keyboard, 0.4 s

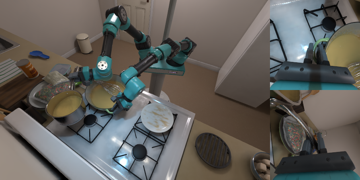R -354 504 516, -98 1 -21, -4 -99 12, 16. L -104 629 376, -62 70 -34, -49 0 87, 14. Camera 730, 1 76 65, 100 -1 0

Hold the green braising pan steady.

R> r12 w2 k1 x16 L> d1 w1 x14
